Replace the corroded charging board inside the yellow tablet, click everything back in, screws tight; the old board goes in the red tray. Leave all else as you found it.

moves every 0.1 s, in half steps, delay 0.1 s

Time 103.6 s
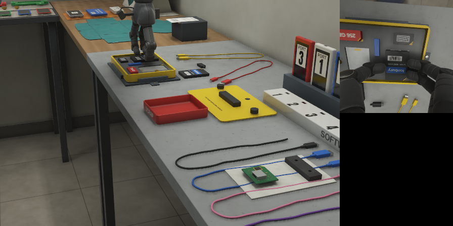C522 R481599615499600503469497595047t500465659i515534661m485534661e487481508

R499496498502500500500
R499496498504500501500t500511495i500490496m500490496
hold
R499496498502500500500t500512495i500489496m500489496
R498496500502500500500
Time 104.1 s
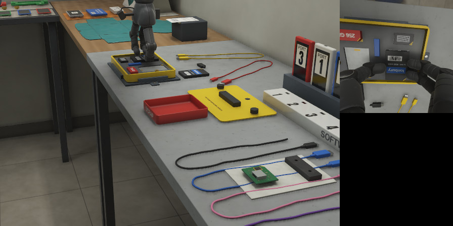C522 R481599615498600505469495595047t500465659i515534661m485534661e488482506

hold
Rt500514494i500488495m500488495
hold
Rt500515494i500487495m500487495
hold
R496492501497500497500i500486495m500486495
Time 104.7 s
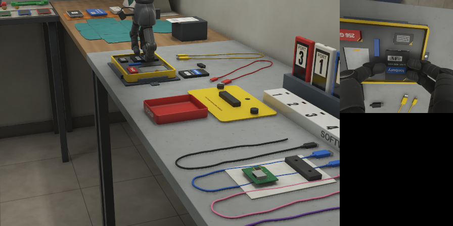C522 R481599615498600506469494595047t500465659i515534661m485534661e488483505

R495490503493500496500
R495490503493500496500t500517493m500485494
R498492501492500498500
R498494500t500518492i500485494
hold
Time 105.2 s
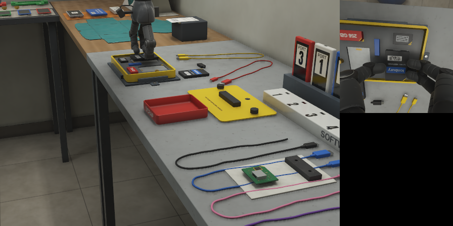C522 R481597616500600500469500595046t500465659i515534661m485534661e486479510

Rt500519491i500484494m500484493
hold
hold
R498480500t500520490i500483493m500483492
R502464499t500521490m500482492
R525460500e484472496
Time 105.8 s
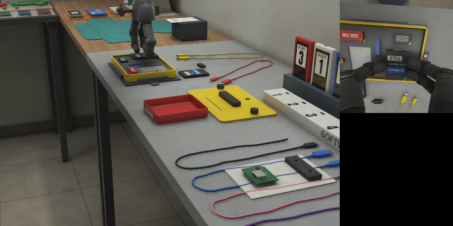C522 R481595616500600500469500595046t500465659i515534661m485534661e485478511

R553470500t500520491m500483493e483470502
R584482502e494486507
R598494501
R599504499
R584512500t500519491i500484494m500484493
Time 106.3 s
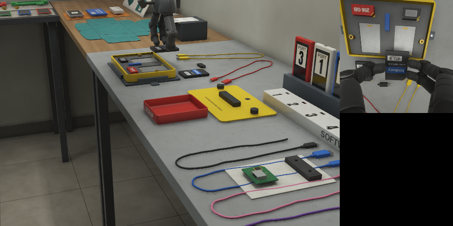C522 R500591616499600500469500595046t500465660i515534661m485534661e483473511

R558528499
R529544501
R511548498
R500542498
R496528499
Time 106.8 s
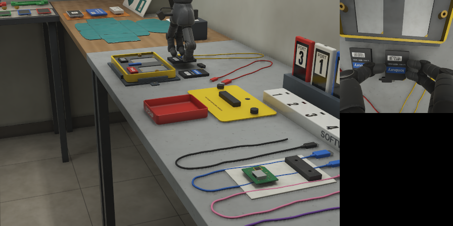C522 R511601616499600500469500595046t500465660i515534661m485534661e485477515

R496518499
hold
R498500500
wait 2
Rt500510496i500492498m500492498
Rt500500501i500499500m500499500
Rt500498502i500502500m500502500
Rt500497504i500503502m500503502
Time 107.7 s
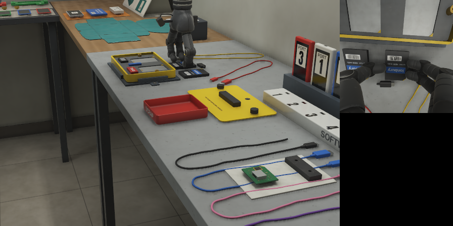C522 R511604616500600500469500595047t500464660i515533661m485533660e487479515

hold
hold
Rt500500501
Rt500501500
R497492497t500501499
R496488499t500501498
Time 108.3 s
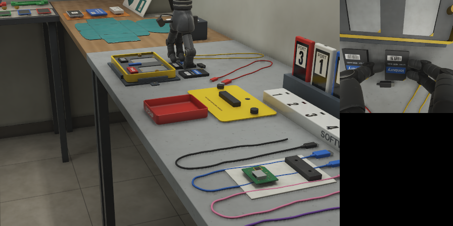C522 R511605616500600500469500595052t500462664i515536662m485536662e487479516

R498482500
R498480500i500501502m500501502
R498482500
Rt500499500
hold
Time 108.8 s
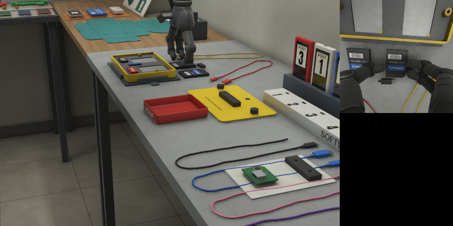C522 R511601616500600500469500595052t500463662i515537664m485537664e486478515

hold
R496482499500492500500t500509497i500492496m500491496
R492466498500480500500t500512497i500488496m500488496
R476454496500462500500
R455454497500442500500i500493499m500493499
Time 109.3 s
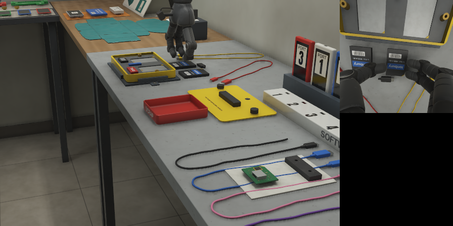C522 R511598616500600500463500593039t500469660i515531661m485530661e485476514

R423468496500422500500i500494499m500495499
R397486492500410500500t500505499i500499499m500499499e484478488
R385496489500406500500t500510497i500496498m500497498
R389498490500408502500t500499500i500499500m500499500
R401496493500418502500t500503498i500493498m500493498
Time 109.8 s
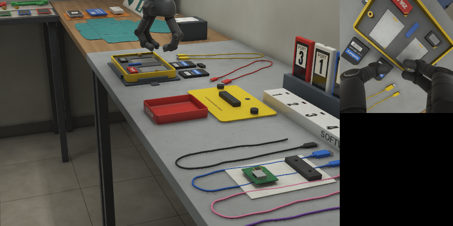C522 R491593614501600500412501547023t500478658i515523659m485523659e480468511

R411498493500426502500t500497501i500500501m500499501
R421498495501434502500t500504499i500497499m500498499
R433498494501444502500t500498501i500502501m500502501
R448504496500456502500t500498501i500502501m500502501
R464510497500466502500
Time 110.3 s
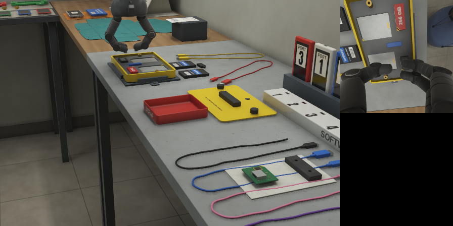C522 R469593613501600500401501484018t500479657i515520659m485520659e475461512

R480514499500480502500
R492514498
hold
R498502500
hold
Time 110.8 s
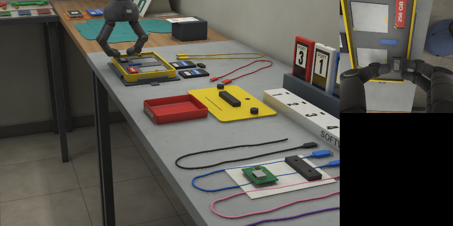C522 R464596613500600500405500468022t500477658i515522660m485522660e475461514

hold
hold
R498504500
R498510501
R498512501
R498508500
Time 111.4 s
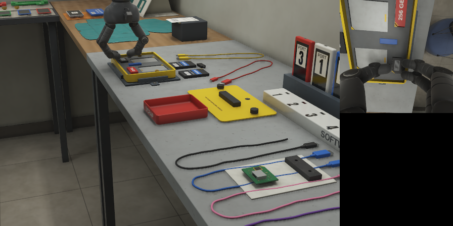C522 R464598613500600500405500469022t500477658i515522660m485522660e476462515

R498504500
R498502500
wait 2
Rt500505501i500497501m500497501
Ri500496501m500496501
Rt500505500i500501500m500501500
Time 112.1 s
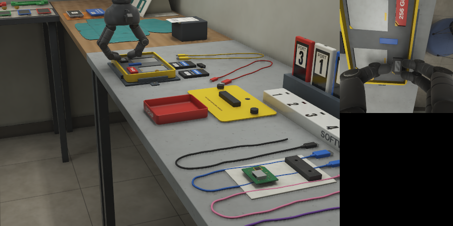C522 R464599613500600500405500469021t500478659i515521660m485521659e476463516

R498502500t500504500i500501500
Rt500503497i500496498m500496498
Rt500510493i500489496m500489496
Rt500517488i500482492m500482493
Rt500520486i500481491m500481491
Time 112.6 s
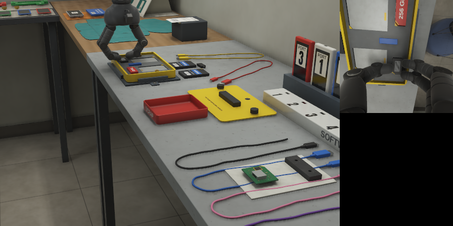C522 R464599613500600500405499469017t500481659i515520659m485520659e476463516

Rt500521485
hold
R498500500500500498500
R498500500501500496500
R498498500501500494500
R496498499504500493500
R496498499504500491500
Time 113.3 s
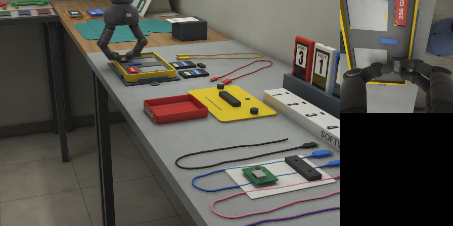C522 R464599613501600500405501469016t500481660i515520660m485520660e476462516

R497496497503500488500
R498498500503500488500
hold
hold
R500500500500500498500
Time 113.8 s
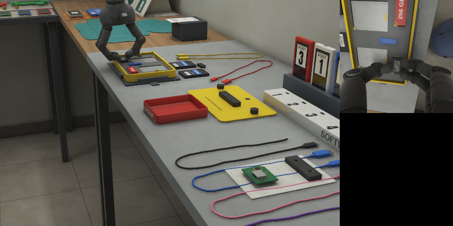C522 R464599613509600503405509469016t500481660i515519660m485519659e474460516

hold
hold
R500500500499500504500t500512493i500490496m500490496
R500502500498500508500t500501500i500499500m500499500
R500500500498500508500t500498500i500501500m500501500
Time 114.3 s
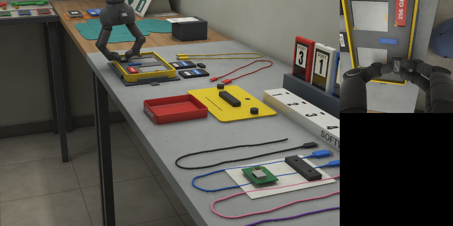C522 R464599613508600502405508469016t500481660i515519660m485519659e474460516

R500498500t500497500i500503500m500503500
R500492500t500496500i500504500m500504500
R498484500
R498480500499502504500t500497499i500501500m500501500
R498480500498500508500t500499499i500499500m500499500
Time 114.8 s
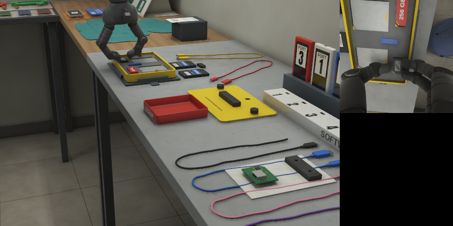C522 R464598613504600501405505469022t500477660i515522660m485522660e475461515

R498486500498500508500t500500499
hold
hold
hold
R500490490t500502499
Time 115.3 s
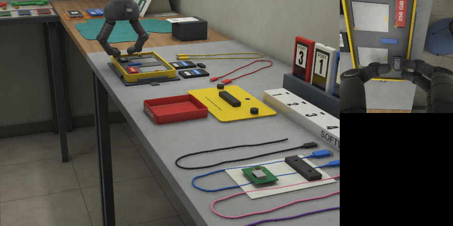C522 R464595613500600500405500469023t500476659i515522660m485522659e475461514

R506484477t500505497i500496499m500497499
R511486453t500502499i500499500m500499500
R518492434t500505498i500496499m500496499e514526431
R523496423t500498502i500501501m500500501e513532419
R523498421t500498501e512536416
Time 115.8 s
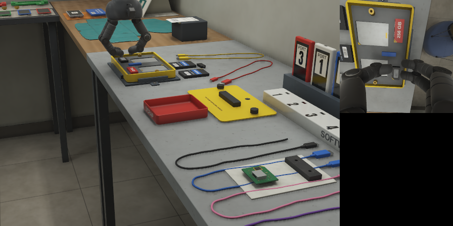C522 R467593605500600501405500469017t500480657i515520659m485520659e476463503

R520498427
R517498438
R512502449
R509504463
R505508479
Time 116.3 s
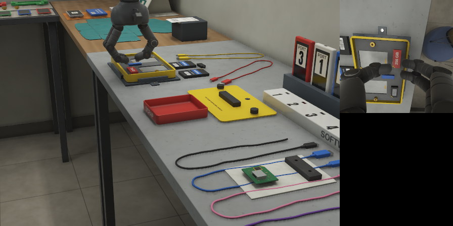C522 R473594586500600501405500469020t500478658i515520660m485520660e478471483

R502510492
R499508498
hold
hold
hold
hold
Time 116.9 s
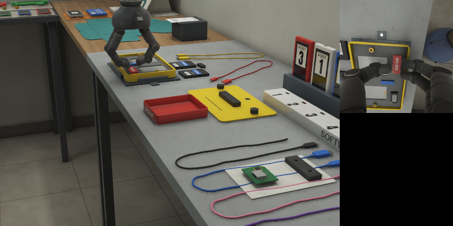C522 R474596584500600500405500469020t500478658i515521660m485520660e478473481

R498504501
R498512501
R498512500
R498508500
R496504499
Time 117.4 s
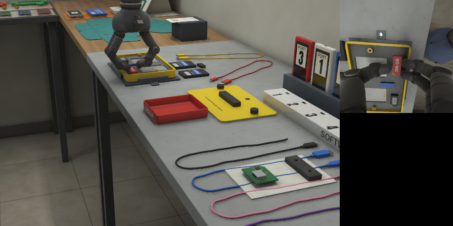C522 R474599584500600500405500469020t500478658i515521660m485520660e479474482

R496502499
hold
hold
Rt500505500i500496500m500496500
hold
Rt500505500i500496500m500499500
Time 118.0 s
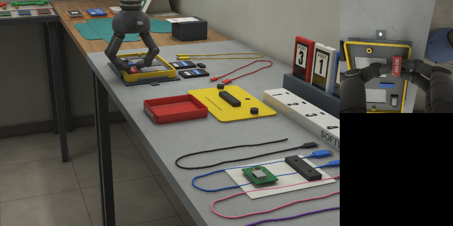C522 R474599584500600500405500469016t500481658i515519660m485519660e479474482

Rt500499500i500499500
Rt500507496i500493497m500493497
Rt500515490i500487493m500487493
Rt500521486i500482490m500482490
hold
Rt500521486i500481490m500481490
hold
R498498500500500498500
R498498500501500494500
R498498500502500492500
R498496500502500492500
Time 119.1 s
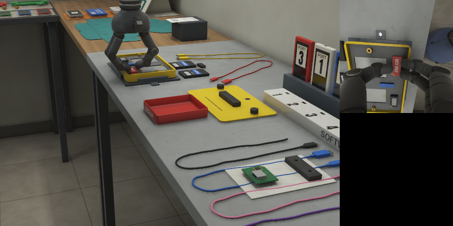C522 R473599584501600501405501469014t500482659i515518660m485518660e479474482

R496496499502500490500
R496496499505500489500
hold
R498498500501500496500
hold
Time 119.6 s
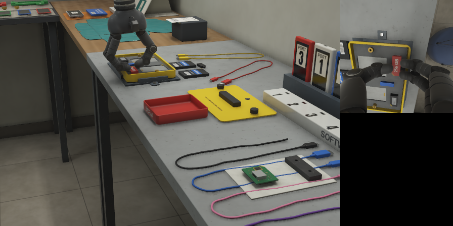C522 R473599584508600503405509469014t500481660i515518660m485518660e478473481

R500498500500500498500t500522483
hold
hold
R500500500499500504500t500512493i500491496m500491496
R500500500498500508500t500500501i500499500m500499500
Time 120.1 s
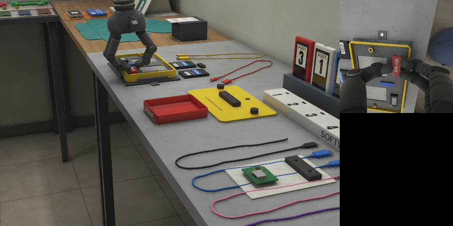C522 R473599584509600503405509469014t500481660i515518660m485518660e478473482

R500500500498500508500t500498500i500501500m500501500
R500498500t500497500i500503500m500503500
R500488500497500505500t500496500i500504500m500504500
R498480500496500509500
R498482501t500498499i500501500m500501500
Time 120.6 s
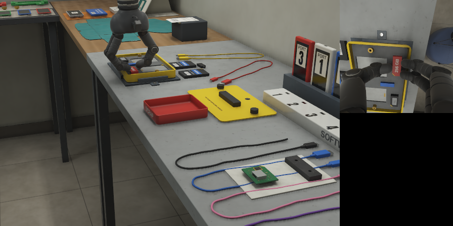C522 R474598584503600501405503469019t500479660i515520660m485520660e478473482

Rt500500499i500499500m500499500
Ri500499500
hold
R498496500500494500500t500503500i500497500m500497500
R498490508500466500500t500505498i500497499m500497499
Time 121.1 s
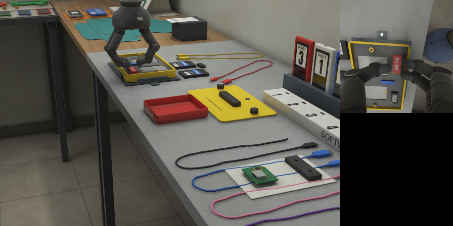C522 R474597584500600500405500469021t500478659i515521660m485520660e478472482

R498484516500436500500t500503500i500498500m500498500
R498484526502414500500t500505497i500496498m500496498
R499492531502402500500t500499500i500500501m500500501
R500498533500398500500t500499501i500500501m500500501
R500498535500398500500i500501501m500501501
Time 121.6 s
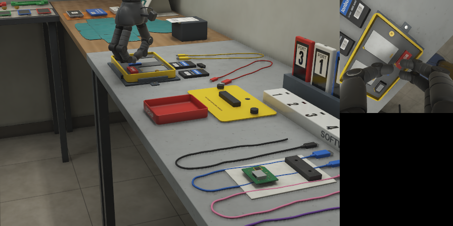C522 R474594589500600500438500422011t500483657i515517659m485517659e476467488

R499496537502398500500
R500496535502396500500
R501498531502410500500
R499502522502444500500
R497504512
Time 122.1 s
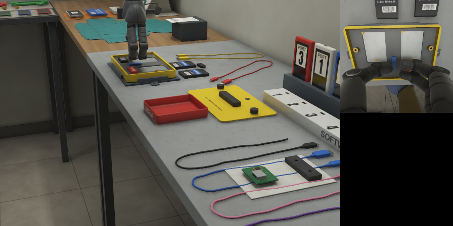C522 R475595599500600499528499404014t500481659i515518660m485517660e473459500

R497504503
hold
hold
R498496500
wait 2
R498506500
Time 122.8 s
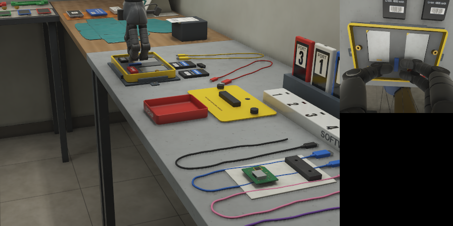C522 R475596600500600500531500405014t500481659i515518660m485517660e473459502

R498514500
R498516500
R498510500
R499504498
R497502497
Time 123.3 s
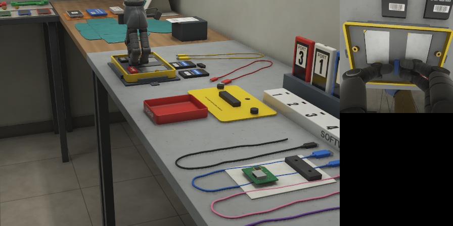C522 R475599601500600500531500405014t500481659i515518660m485517660e474461503

hold
hold
hold
Rt500506500i500495500m500495500
hold
Ri500495500m500495500
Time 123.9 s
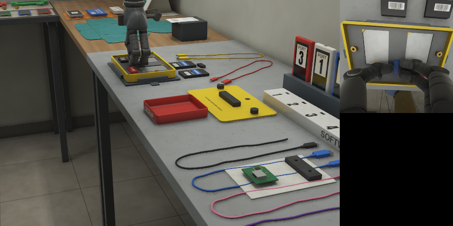C522 R475600600500600500531500405009t500484659i515515660m485515660e475461503

Rt500501500i500495500m500495500
Rt500501499i500498499m500498499
R498498500t500502497i500498498m500498498
Rt500504497i500497498m500497498
Rt500505498
R498496500t500505498
hold
R498496500t500506497i500496498m500495498
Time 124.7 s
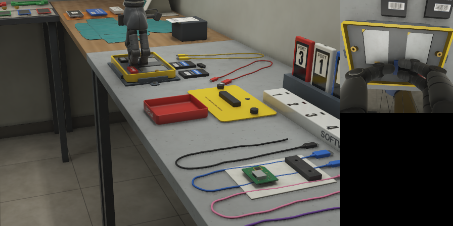C522 R475600600500600500531500405005t500485659i515513660m485513660e475461503

hold
R498494500t500507496i500495497
Rm500494497
R498494500
R498492500t500508495i500493497m500493496
R498490500
R498486500t500509494m500492496
R498486500
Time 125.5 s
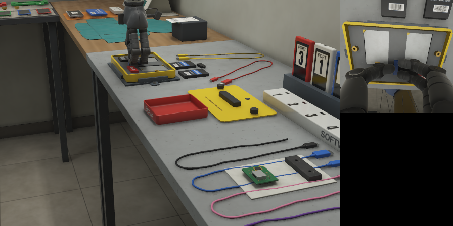C522 R475599600500600500531500405005t500485659i515512661m485512660e474461503

R498486500t500511494i500492496m500491496
R498488500
Rt500512493i500491495m500491495
hold
hold
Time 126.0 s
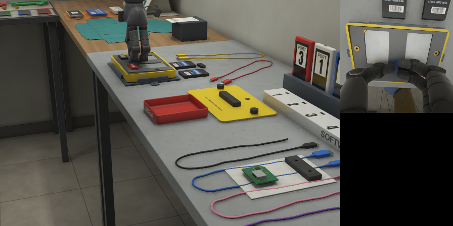C522 R475597600500600500531500405004t500486660i515512661m485512661e474460502

R498492501t500513491i500490494m500489494
R498490501
R498488500
R498486500
R498484500
R496482499
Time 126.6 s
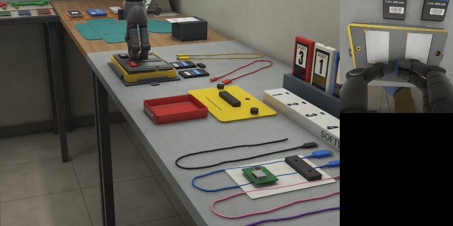C522 R475595601500600500531500405004t500486660i515512661m485512661e473459502

R496474499500504500500
R496464501500512500500
R494458515500524498500
R490460533500534498500
R482474559498544500500
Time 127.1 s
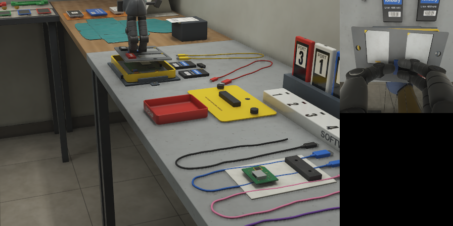C522 R475589602500600500523500403004t500486660i515512661m485512661e471456501

R476488583498554500500
R471496602500562498500
R467496611501568496500
R467496611500570498500
R467496613500570498500
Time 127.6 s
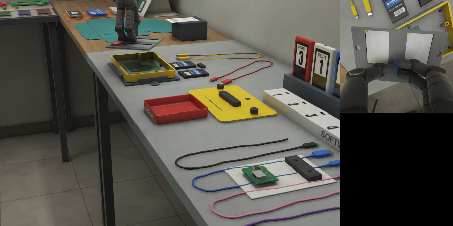C522 R470586621501600499479500402004t500486660i515512661m485512661e469453523

R467496611500568498500e495520608
R468500609502568499500e498528602
R473516596502564499500e515552590
R478534573500556498500e536578574
R488550542500550498500e548590551
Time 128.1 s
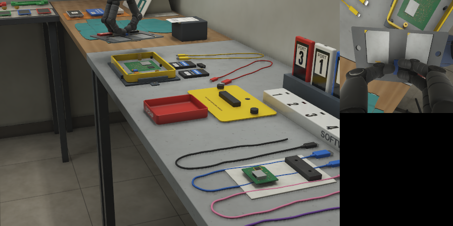C522 R461587653502600498422500437004t500486660i515512661m485512661e467458552

R494558517500544498500e540574530
R498554501502532499500
R494542499502520500500
R496528499500510500500
R498520500
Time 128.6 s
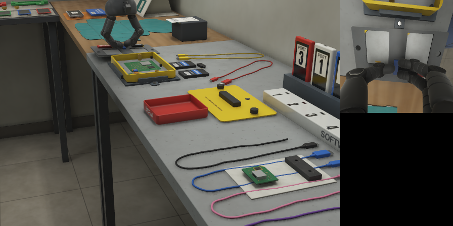C522 R459601659501600497405500467004t500486660i515512661m485512661e475473560

hold
R499500498
hold
hold
Rt500510493i500492496m500492496
